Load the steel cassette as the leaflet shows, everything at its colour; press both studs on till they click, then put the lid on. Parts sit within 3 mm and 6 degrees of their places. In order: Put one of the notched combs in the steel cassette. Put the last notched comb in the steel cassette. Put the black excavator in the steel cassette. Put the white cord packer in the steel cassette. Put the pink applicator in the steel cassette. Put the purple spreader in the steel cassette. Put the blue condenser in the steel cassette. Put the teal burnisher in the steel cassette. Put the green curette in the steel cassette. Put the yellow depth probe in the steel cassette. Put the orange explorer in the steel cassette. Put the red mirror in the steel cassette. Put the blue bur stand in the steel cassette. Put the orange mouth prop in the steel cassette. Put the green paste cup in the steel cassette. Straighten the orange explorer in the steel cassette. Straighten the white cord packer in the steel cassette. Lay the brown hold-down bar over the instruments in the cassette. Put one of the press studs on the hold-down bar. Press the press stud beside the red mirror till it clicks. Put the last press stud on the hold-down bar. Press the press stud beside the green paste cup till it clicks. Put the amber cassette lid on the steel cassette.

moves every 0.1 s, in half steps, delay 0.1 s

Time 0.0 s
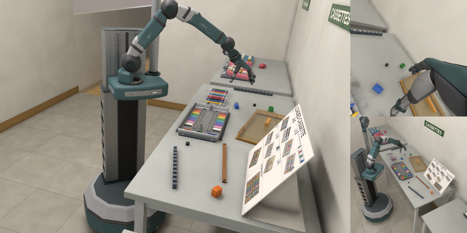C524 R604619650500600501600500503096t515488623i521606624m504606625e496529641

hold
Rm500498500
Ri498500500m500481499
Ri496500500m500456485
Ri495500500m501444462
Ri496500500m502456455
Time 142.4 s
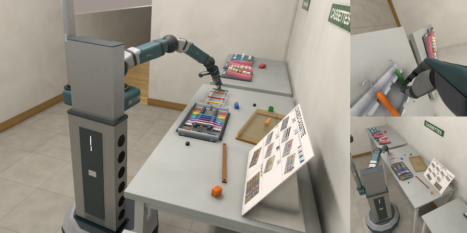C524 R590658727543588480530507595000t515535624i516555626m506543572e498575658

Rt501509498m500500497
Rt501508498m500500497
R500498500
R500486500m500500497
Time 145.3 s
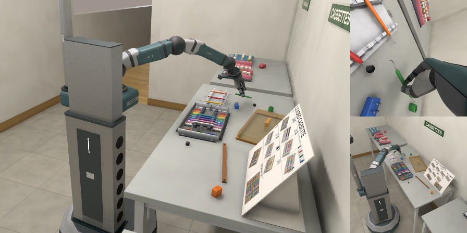C524 R616648674535588468554509584000t515536624i516556626m507545563e506572632

B447499520
R499498501 B441499521
B436499522
B432498525
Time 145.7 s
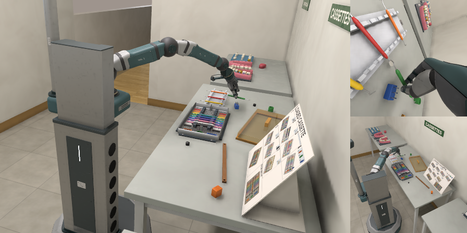C524 R603648665537588470549509587000t515536624i516556626m507545563e496573617

B429498527
R499498499 B428498526
B427498525
B429498525
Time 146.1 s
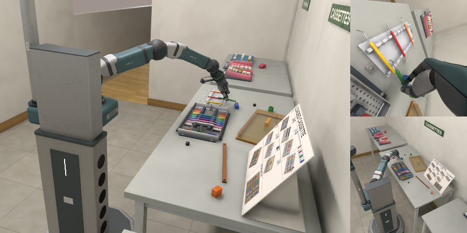C524 R586648651539588473542509590000t515536624i516556626m507545563e482573595

B431498524
B436499523
B441499521
B447499520
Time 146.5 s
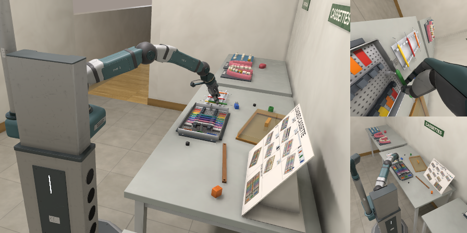C524 R570647636541588476536508593000t515536624i516556626m507545563e471572572

B454499518
R501500499 B462499513
B471499510
B481500506
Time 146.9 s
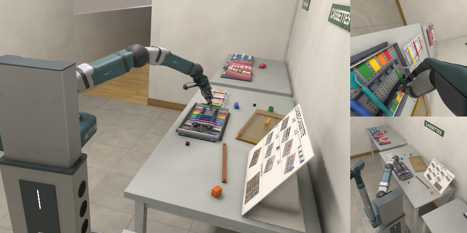C524 R560647625542588478531508595000t515536624i516556626m507545563e465572556

B491500502
hold
hold
hold
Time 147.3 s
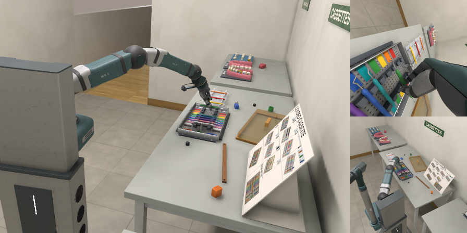C524 R558648621543588479530509595000t515536624i516556626m507545563e463572552

hold
hold
R497510494
R496518490
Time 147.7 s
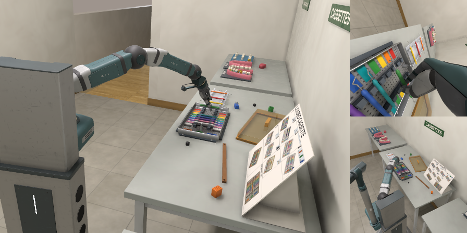C524 R558648621543588479530509595000t515536624i516556626m507545563e463572552

R494520489497500500500
R494522489
R496528493
R500530497500500500500
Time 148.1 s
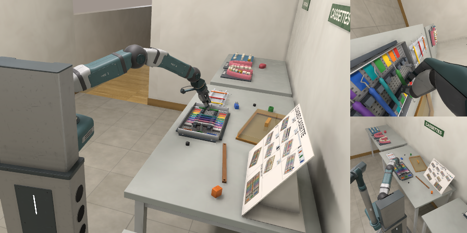C524 R557652619542588478529510595000t515536624i516556626m507545563e463572552

R501530499
R501526499
hold
R500506500
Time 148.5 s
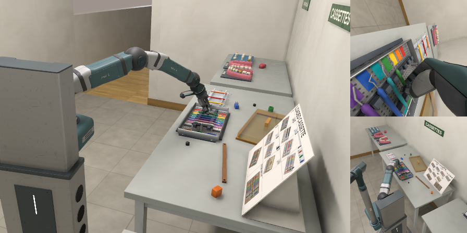C524 R557658619542588478530510595000t515536624i516556626m507545563e464575552

hold
hold
R500498500
R500494500t501506498i501494498
Rt500502499i500498499
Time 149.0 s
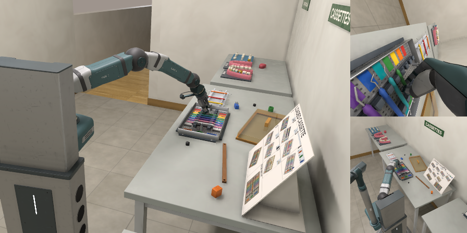C524 R557658619542588478530510595000t515536624i516556626m507545563e464575552

Rt500499500i500501500
Rt500497500i500503500
Rt500497500i500503500
hold
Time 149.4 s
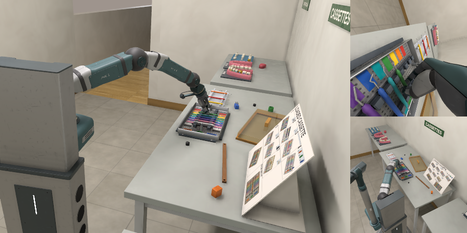C524 R557658619542588478530510595003t515534624i516558626m507545563e464575552

Rt501500500i499503500m500500502
Rt500501500
Rm500499507
Rm500499504
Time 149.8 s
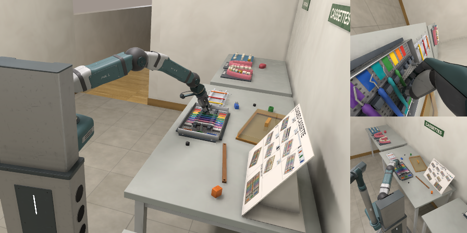C524 R557658619542588478530510595005t515533624i515561626m507545564e464575552

Rm500499508
R499498501i500499500
R499496501
R501492501m500500502
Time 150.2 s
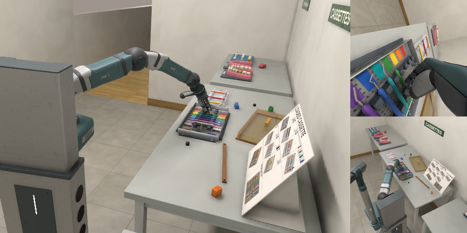C524 R557657619542588478529510595004t515533624i515561626m507543572e464574552

R501488501m500500502
R501478501
R496466504
R482458521500496500500
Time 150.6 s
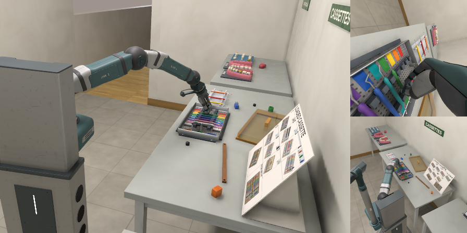C524 R557654619542588478529510595004t515533624i515560626m507543574e464573552

R463460543501492499500
R444476565501488499500
R432490579503486500500
R427500588501486501500
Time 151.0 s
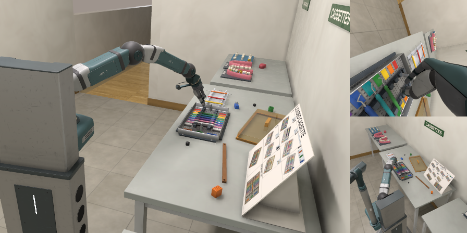C524 R548647629544588482523509597004t515533624i515560626m507543574e460569554

R427502588501486501500
R431500581503486500500
R438498571501488499500
R453500555501490499500
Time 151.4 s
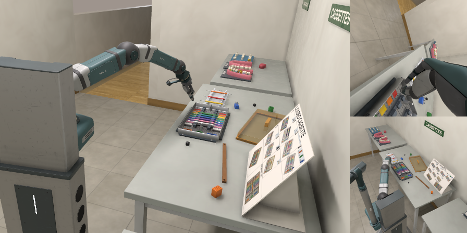C524 R535647647546588487514507599004t515533624i515560626m507543574e454571561

R468502538500494500500
R482500521
hold
R499500501500500500500
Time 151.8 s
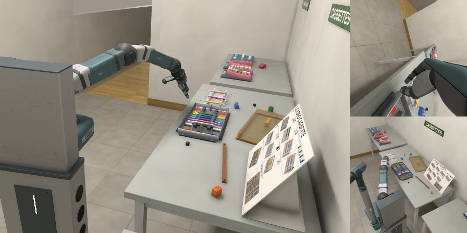C524 R529647654546588489510507599004t515533624i515560626m507543574e451573565

hold
R499500501 B501500499
B508500494
B522500485
B537499474
